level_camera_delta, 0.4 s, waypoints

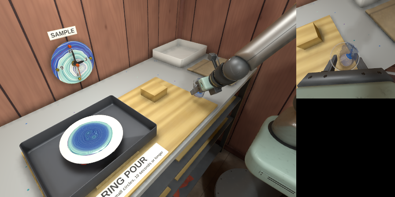R 215 428 613, -26 78 57, 92 1 40, 55. Camera 490, -1 61 80, 100 2 0

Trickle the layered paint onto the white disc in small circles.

R508525506500500500497
